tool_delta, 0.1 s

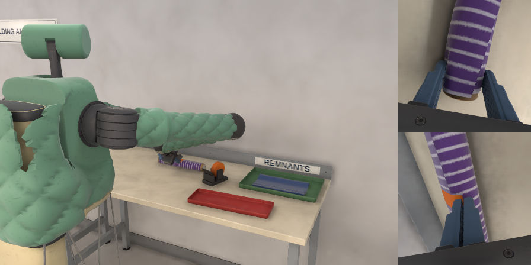R -124 747 1968, 36 66 65, -32 75 -58, 2. L -219 769 2072, 12 86 -49, -44 -40 -80, 44. Base. Camera 799, 0 28 96, 100 1 0

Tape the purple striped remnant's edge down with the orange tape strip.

R501505510500500500502 L499500500497501499496 B500500500
